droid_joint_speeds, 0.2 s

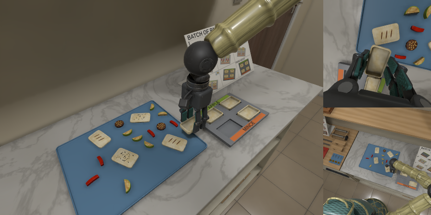R joints 131 33 40 121 -70 -54 -24, 623 -135 78, 2 1 -100, 100 0 2, 50. Torso joints 615. Base. Camera 333 173 499, 64 -41 -65, -57 -82 -6

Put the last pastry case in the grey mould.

[0.27, 0.49, -0.32, 0.36, -0.23, -0.04, -0.17, 0.56, 0.004, 0.000, 0.000, 0.00]
